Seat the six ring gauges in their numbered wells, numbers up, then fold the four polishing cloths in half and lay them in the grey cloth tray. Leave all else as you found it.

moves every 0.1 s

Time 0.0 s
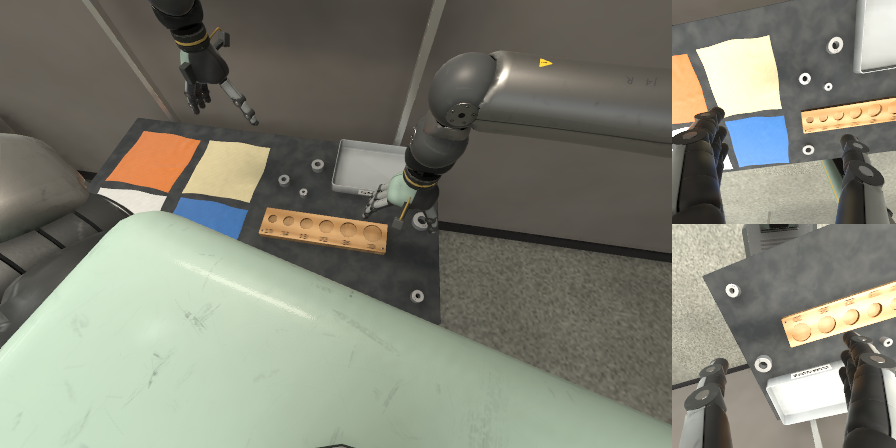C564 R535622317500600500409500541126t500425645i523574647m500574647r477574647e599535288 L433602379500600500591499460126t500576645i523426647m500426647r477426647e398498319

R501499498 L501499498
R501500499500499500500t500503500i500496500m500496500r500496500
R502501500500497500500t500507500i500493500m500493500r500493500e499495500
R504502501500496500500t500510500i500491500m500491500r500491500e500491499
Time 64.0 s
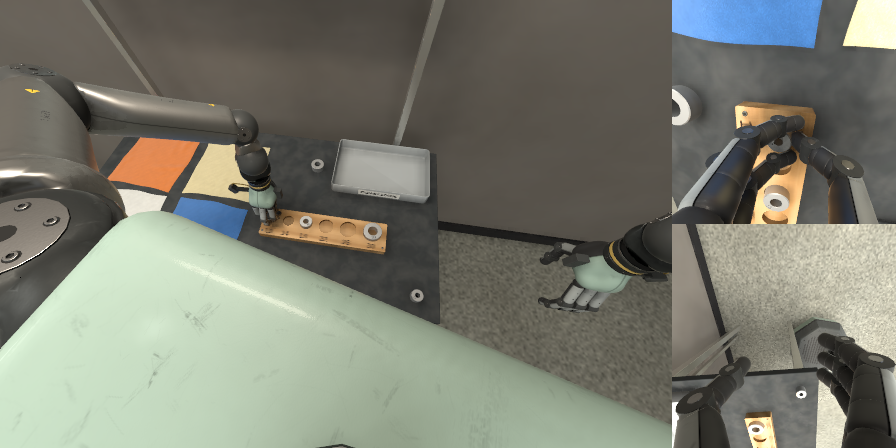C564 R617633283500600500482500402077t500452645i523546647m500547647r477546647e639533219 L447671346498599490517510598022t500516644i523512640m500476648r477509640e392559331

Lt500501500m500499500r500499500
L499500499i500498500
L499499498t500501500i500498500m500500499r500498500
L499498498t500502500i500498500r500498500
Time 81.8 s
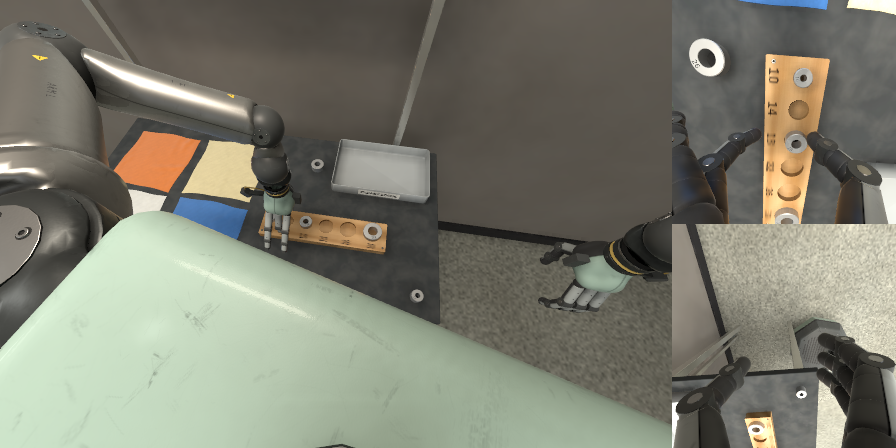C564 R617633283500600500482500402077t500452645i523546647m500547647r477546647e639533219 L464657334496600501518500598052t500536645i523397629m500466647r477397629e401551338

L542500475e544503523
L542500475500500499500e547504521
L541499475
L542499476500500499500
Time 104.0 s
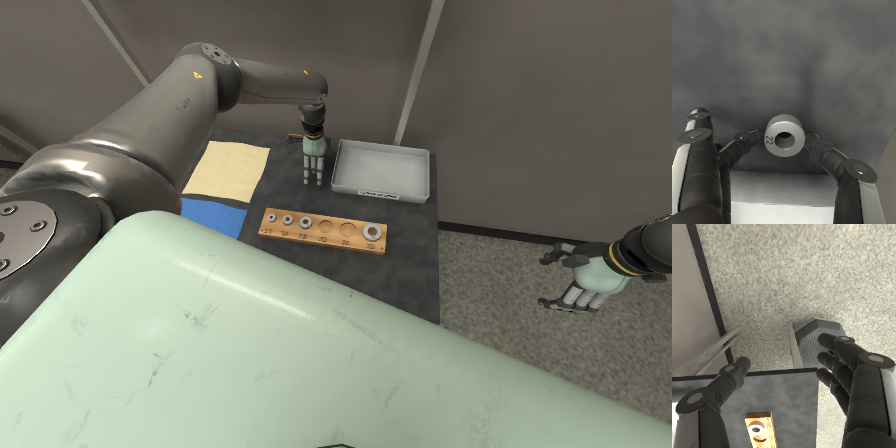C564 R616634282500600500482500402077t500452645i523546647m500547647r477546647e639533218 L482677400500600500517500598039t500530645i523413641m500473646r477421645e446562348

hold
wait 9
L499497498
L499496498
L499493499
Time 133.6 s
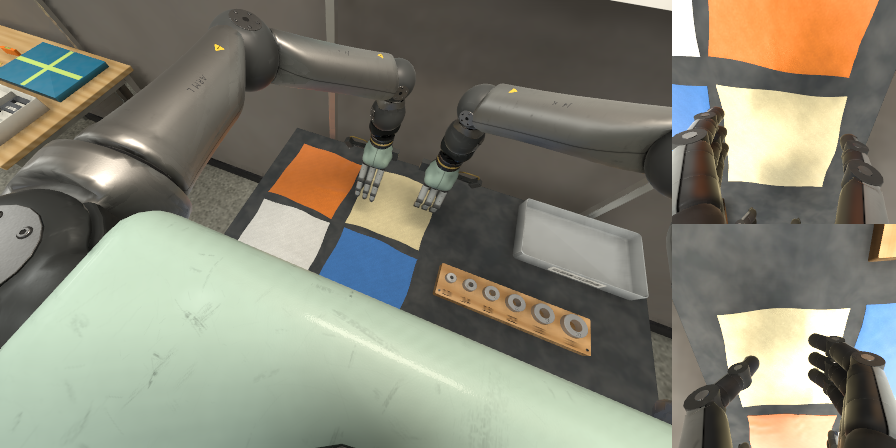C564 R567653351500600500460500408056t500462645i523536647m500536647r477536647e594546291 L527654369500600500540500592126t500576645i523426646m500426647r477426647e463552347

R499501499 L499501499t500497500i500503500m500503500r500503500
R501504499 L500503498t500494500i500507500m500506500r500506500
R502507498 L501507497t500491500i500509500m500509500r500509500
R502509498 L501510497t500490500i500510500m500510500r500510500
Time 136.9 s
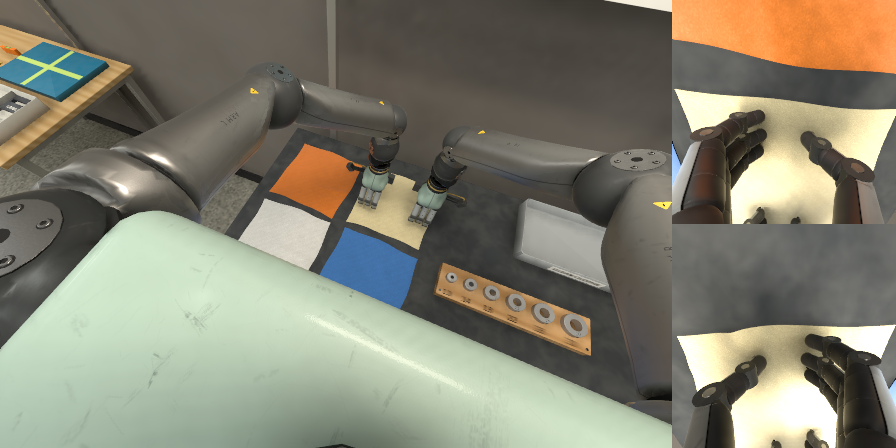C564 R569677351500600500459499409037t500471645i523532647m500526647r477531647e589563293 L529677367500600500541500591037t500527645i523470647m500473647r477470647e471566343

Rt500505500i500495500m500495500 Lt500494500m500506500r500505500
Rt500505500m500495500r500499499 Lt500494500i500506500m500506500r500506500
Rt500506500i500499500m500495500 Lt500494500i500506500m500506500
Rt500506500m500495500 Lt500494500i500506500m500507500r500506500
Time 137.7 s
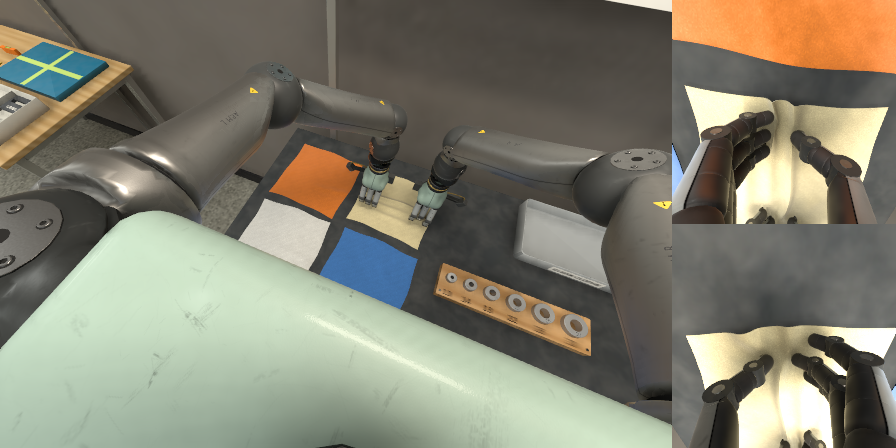C564 R569677352500600500459500409018t500479646i523536647m500515647r477530646e588562293 L529677367500600500541500591021t500516646i523481647m500478646r477477648e471566343

Rt500507499i500499500m500494500 Lt500494499i500505500r500502499
Rt500508499m500494500 Lt500493499i500505500
Lt500493499i500505500
Rt500507499m500499499 L499502499500500500500i500505500r500501500
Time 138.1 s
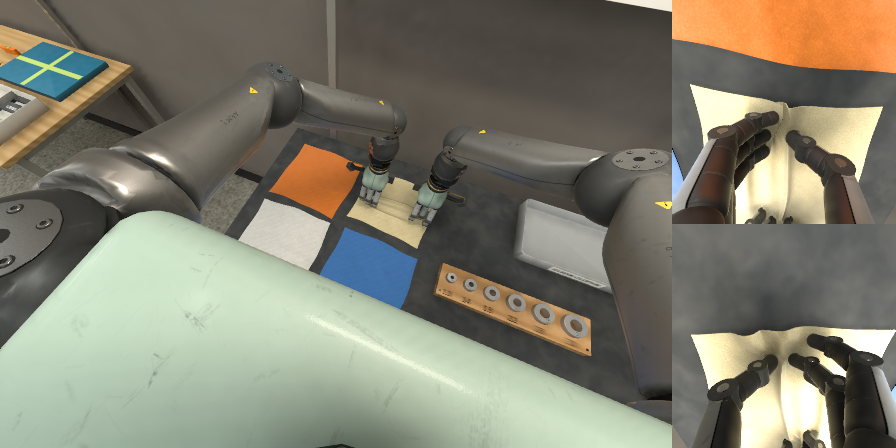C564 R569677352500600500459500409010t500484646i523534647m500512647r477530646e589562293 L530677367500600500541500591015t500511645i523486647m500478646r477477647e471566343

Rt500503499i500499500m500497499r500499500 Lt500494500i500505500
Rt500506498i500496500m500495499r500497500 Lt500499500i500506500
Rt500508496i500495499m500493498r500495499 Li500507499
Ri500495499 Lt500497499i500503499r500502500
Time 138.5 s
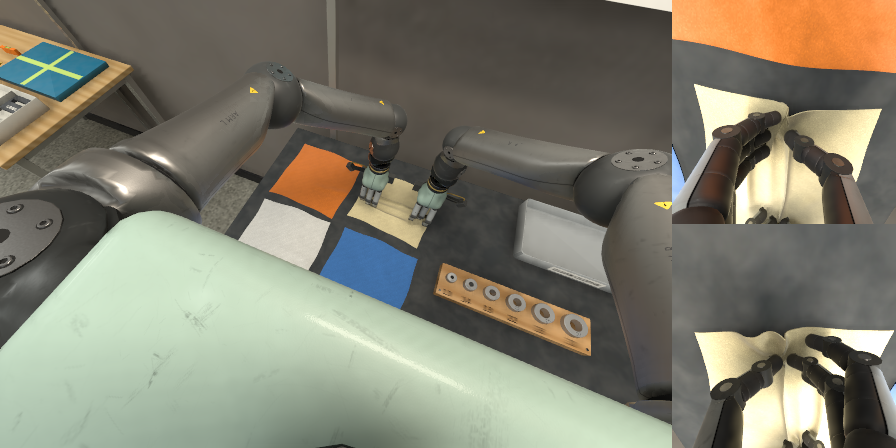C564 R569677352500600500459500409002t500491643i523532646m500510647r477527646e589562293 L530677367500600500541500591014t500509646i523488647m500478646r477477647e471566343

Rt500505498 Lt500494497i500503498m500502499r500503499
Rm500495499r500498500 Lt500490496i500505498m500504499r500504499
Ri500497500
Rt500502500i500497500 L499501500r500504499
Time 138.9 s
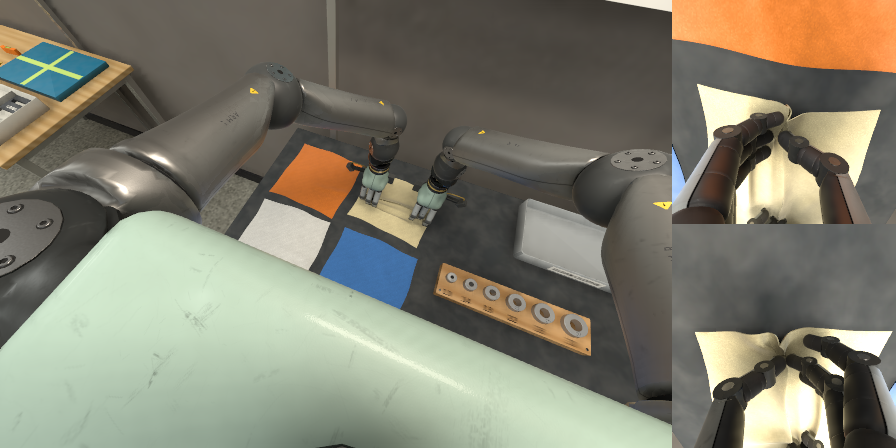C564 R569677351500600500459500409000t500494642i523529646m500510646r477524646e589563293 L530677367500600500541500591003t500501642i523491646m500481646r477478646e471566343

Ri500497500r500499500 Lm500502500
Rm500494499r500499500 Lt500498499i500502499r500504499
Rt500502499i500498500
Ri500498500r500499500 Lt500498499m500501500r500503500
Rt500502499m500493498r500499500
Rt500503500r500498500 Li500502500
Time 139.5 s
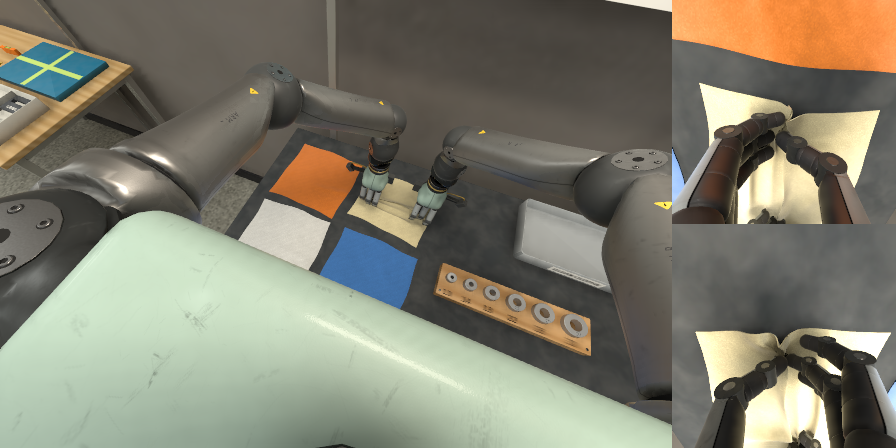C564 R569677351500600500459500409000t500495642i523526646m500509647r477523645e589562293 L529678367500600500541500591000t500500642i523492645m500482646r477482646e471566343

Rt500508496i500496499m500490496r500495499 Lt500492496i500506498m500505499r500505499
Rt500514493i500492498m500486495r500492498 Lt500487492i500509496m500508497r500508497
Rt500513493i500492498m500486495r500492498 Lt500487492i500509496m500509497
Ri500494499 Lr500505498
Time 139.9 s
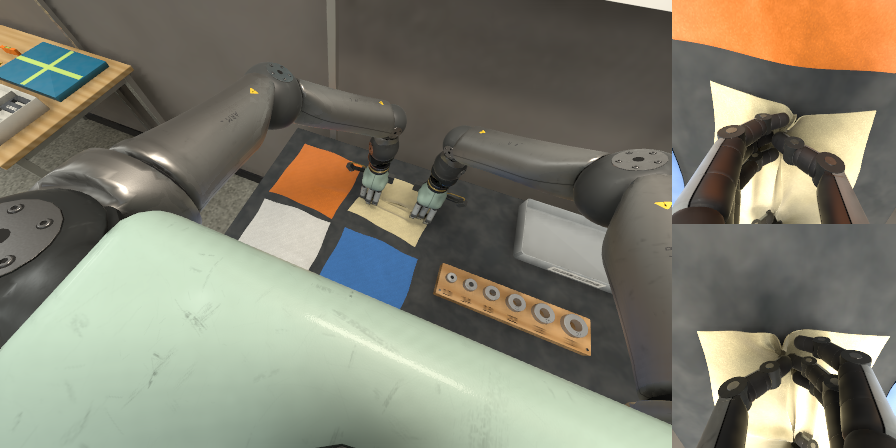C564 R569677352500600500459500409000t500500640i523519644m500510647r477515644e589562293 L529678367500600500541500591000t500495639i523497644m500481646r477488643e471566343

Rt500511494m500484494 Lt500490494
Ri500498500r500498500 Li500503499
Ri500498500m500482494 Lt500493497
Lt500494497
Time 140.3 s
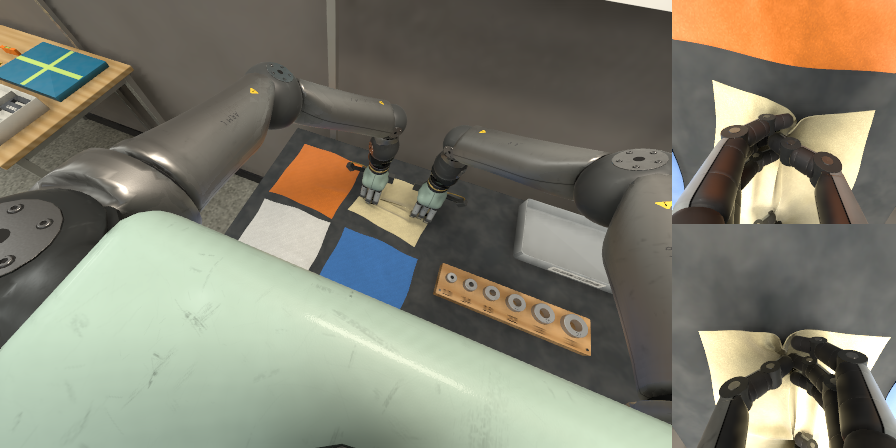C564 R569677352500600500459500409000t500501640i523516644m500510648r477513644e589562293 L530677367500600500541500591000t500492638i523501642m500482646r477489643e471566343

Rt500511494r500499500 Li500502500m500510497r500502500
Ri500499500m500481493r500499500 Lt500494496r500503500
Rr500498500
Rt500512494i500499500 Lt500493496i500502499m500511497
Ri500499500
hold
Rt500512493i500499500m500480492r500499500 Li500502499r500503499
Ri500499500m500479492
Rt500512493
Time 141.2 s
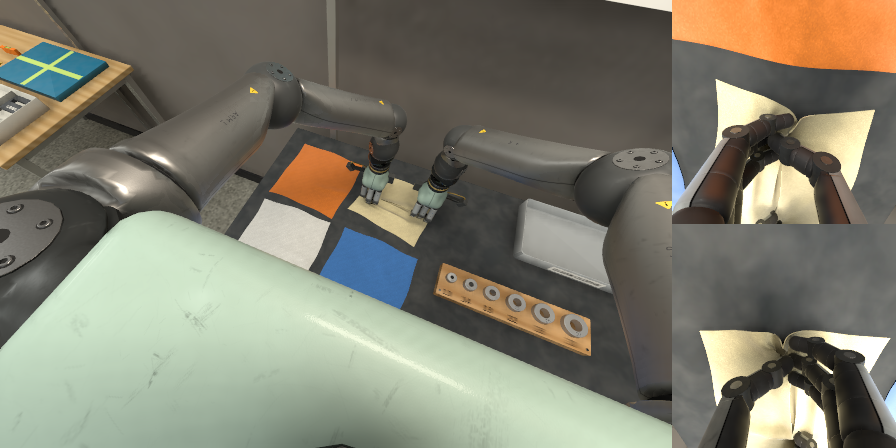C564 R569677352500600500459500409000t500502641i523514644m500511649r477510644e589562293 L530677367500600500541500591000t500491638i523501643m500481647r477491644e471566343

Ri500499500 Lm500512496
hold
R500503498t500513493r500499500 L499501499
R500502498 L499500499
R500500498i500499500 L499498499
R500498498m500478492 L498495499
R500495498m500477491 L498493499t500493496i500503499
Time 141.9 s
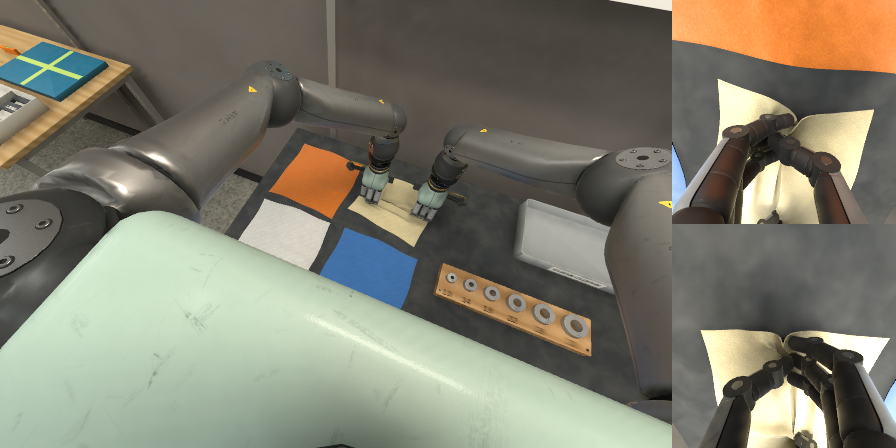C564 R569676351500600500459500409000t500502641i523513644m500511650r477509644e589562292 L529676367500600500541500591000t500491638i523502643m500482647r477491644e470566343

R500492498t500513493i500499500r500499500 L499491498
R499489498 L500490498t500493496
R499489498t500514492i500499499r500498499 L500489499m500513496
R500490499i500498500m500477490 L500490498t500493495r500501500
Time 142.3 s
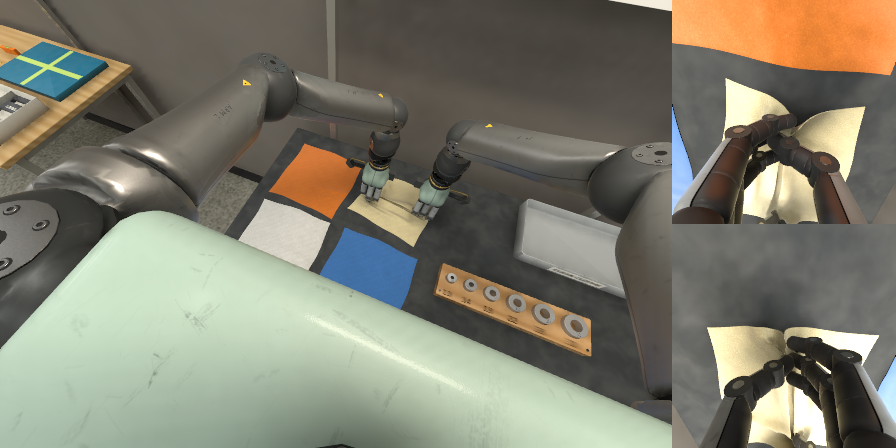C564 R569672351500600500459500409000t500503642i523512644m500511650r477508643e591559292 L529673367500600500541500591000t500491639i523504642m500481647r477493643e469563344

R500491499 L500491499
R500494499t500511492i500499500m500481490r500499500 L499494500r500501500
L499497499
hold
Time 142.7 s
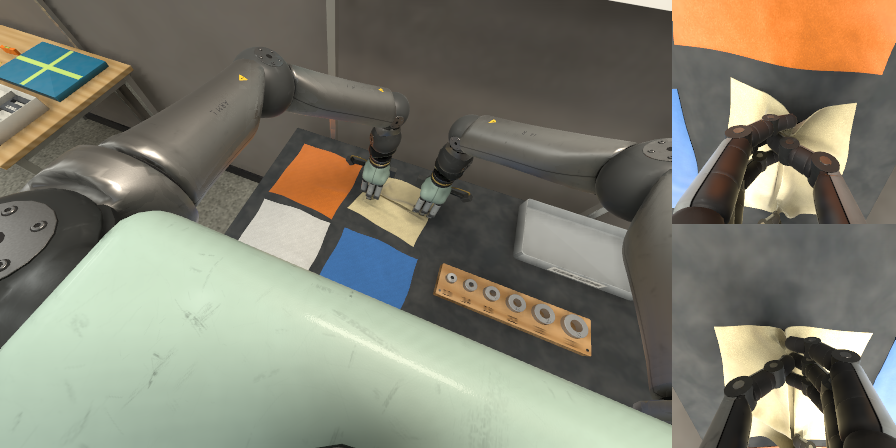C564 R569670351500600500459500409000t500504641i523510643m500512650r477507643e591558292 L529670367500600500541500591000t500491639i523504642m500481647r477494643e468562344

Rt500510493m500480491
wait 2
R499499498
hold
L500499498
hold
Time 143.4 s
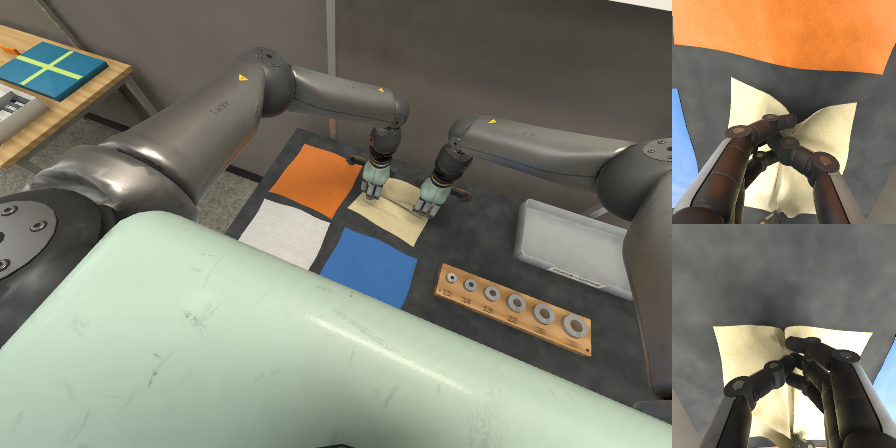C564 R569670351500600500459500409000t500504641i523510643m500512649r477507643e592557292 L529670367500600500541500591000t500491639i523504642m500481647r477494643e468562344

hold
R500496499 L500496499
R500493499 L499493499
R500488499 L499488498
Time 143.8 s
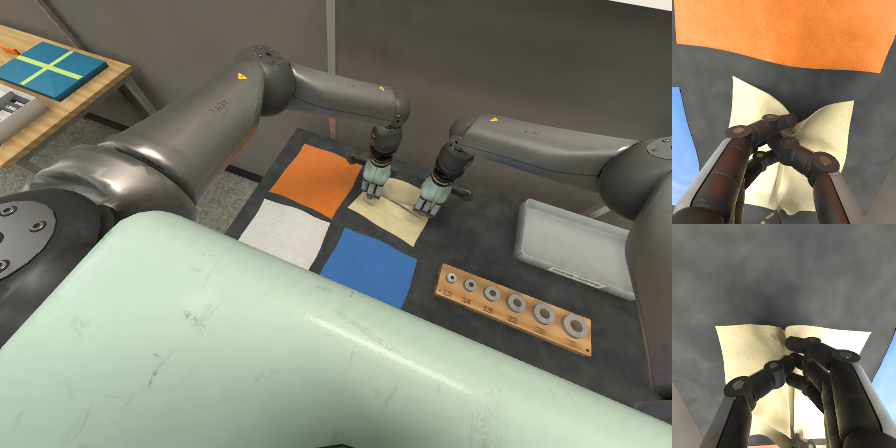C564 R569669351500600500459500409000t500504641i523510643m500512649r477507643e592557292 L529669367500600500541500591000t500491639i523504642m500481647r477494643e468561345

R499485498 L499485498
R499481498 L499482499
R500479499 L500479499
R500479499 L500479499
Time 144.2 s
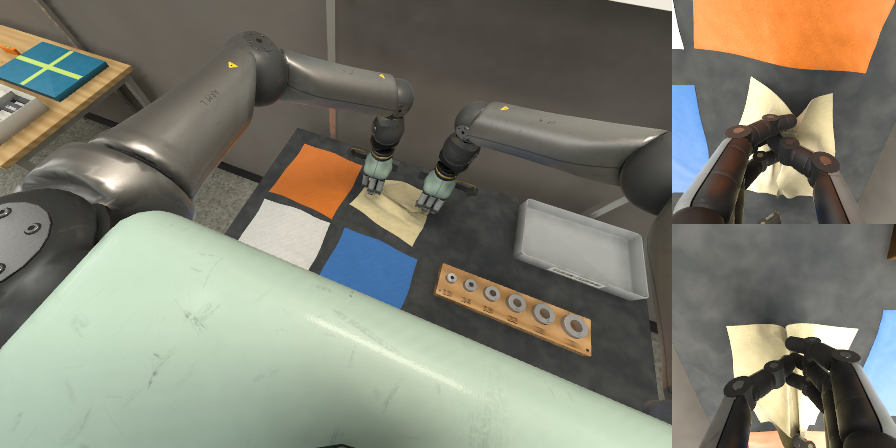C564 R569661351500600500459500409000t500504641i523510643m500512649r477507643e594552291 L529661367500600500541500591000t500491639i523504642m500481647r477494643e466557346

R500480498 L499479499
R500480498 L499479498
R499478499e500486501 L500479498
R499479499e498486501 L500479499e502487501
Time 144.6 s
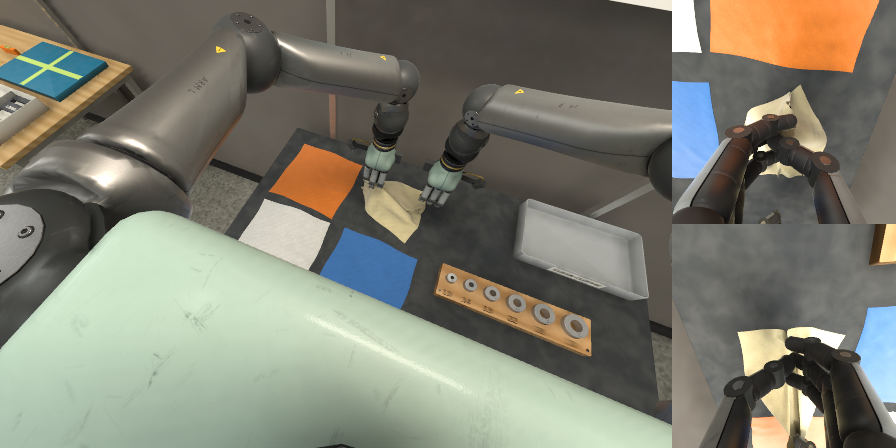C564 R569652351500600500459500409000t500504641i523510643m500512649r477507643e596546290 L529652366500600500541500591000t500491639i523504642m500481647r477494643e464552347

R500479499 L499479499e502482500
R500479499 L499479499e503479501
R500480498 L499479499e502482500
R500480499 L500480499e501483500
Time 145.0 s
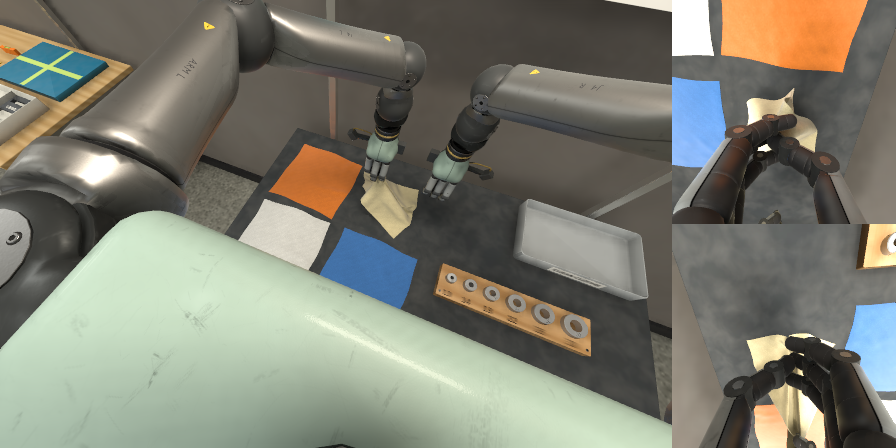C564 R569644351500600501459500409000t500504641i523510643m500512649r477507643e597540289 L529644367500600500541500591000t500491639i523504642m500481647r477494643e464543347

R500482498 L500482499e502483499
R499484499 L500484499e504485498
R499487499 L500487499e502492499
R500491498 L499491498
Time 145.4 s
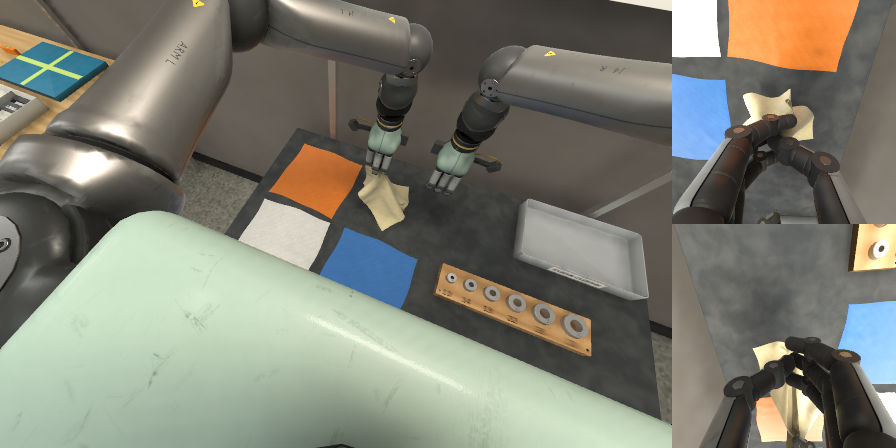C564 R569637351500600500459500409000t500504641i523510643m500512649r477507643e598536289 L529637367500600500541500591000t500491639i523504642m500481647r477494643e463537347

R500493499 L499493499
hold
hold
hold
